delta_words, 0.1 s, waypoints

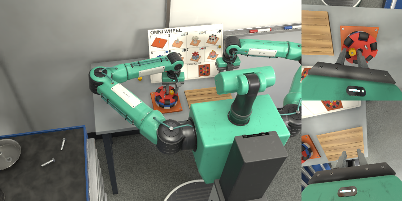R 390 1206 1191, 0 100 1, 99 0 16, 35. L 121 1272 1148, 0 100 0, -100 0 -2, 35. Base. Camera 1362, 1 76 65, 100 -1 0

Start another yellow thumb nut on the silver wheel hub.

R left 1 tipaway 0 L left 6 up 19 away 6 tipaway 0 B499500500
